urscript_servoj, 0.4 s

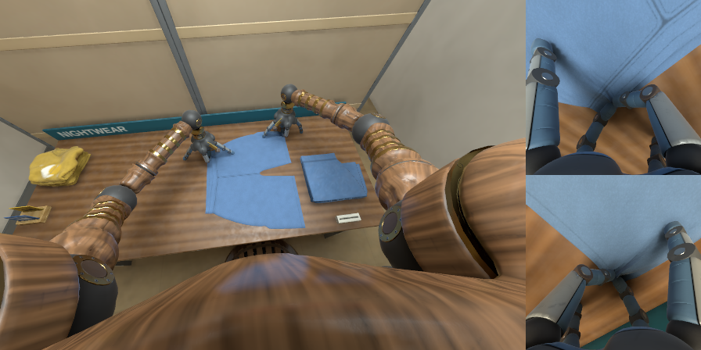R joints 34 62 -91 63 66 -78 32, 784 -250 16, -3 0 -100, 100 0 -3, 0, tips 0 -9 175, 120 0 176, 0 11 175, -115 0 177. L joints 43 46 -82 84 46 -92 38, 692 203 16, -2 0 -100, -100 0 2, 0, tips 0 12 169, 132 0 169, 0 -7 166, -137 0 166. Torso joints 446. Base. Camera 101 -10 870, 44 -7 -89, -16 -99 0
servoj([0.6001, 1.0847, -1.5940, 1.1018, 1.1542, -1.3566, 0.5571]) # right
rq_move(255) # right
set_thumb([0.000, -0.009, 0.175]) # right
set_index([0.120, 0.000, 0.176]) # right
set_middle([0.000, 0.011, 0.175]) # right
set_ring([-0.115, 0.000, 0.177]) # right
servoj([0.7475, 0.8091, -1.4385, 1.4726, 0.8106, -1.6125, 0.6574]) # left
rq_move(255) # left
set_thumb([0.000, 0.012, 0.169]) # left
set_index([0.132, 0.000, 0.169]) # left
set_middle([0.000, -0.007, 0.166]) # left
set_ring([-0.137, 0.000, 0.166]) # left
set_torso([0.446])
set_base([0.000, 0.000, 0.0000])

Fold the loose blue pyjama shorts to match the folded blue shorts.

servoj([0.5986, 1.0837, -1.5944, 1.0989, 1.1540, -1.3547, 0.5561]) # right
set_thumb([0.000, 0.012, 0.160]) # right
set_index([0.119, 0.000, 0.176]) # right
set_middle([0.000, -0.020, 0.150]) # right
set_ring([-0.116, 0.000, 0.177]) # right
servoj([0.7502, 0.8074, -1.4391, 1.4757, 0.8141, -1.6225, 0.6582]) # left
set_thumb([0.000, 0.000, 0.165]) # left
set_index([0.129, 0.000, 0.171]) # left
set_middle([0.000, 0.005, 0.163]) # left
set_ring([-0.130, 0.000, 0.171]) # left
set_base([0.000, 0.000, -0.0002])
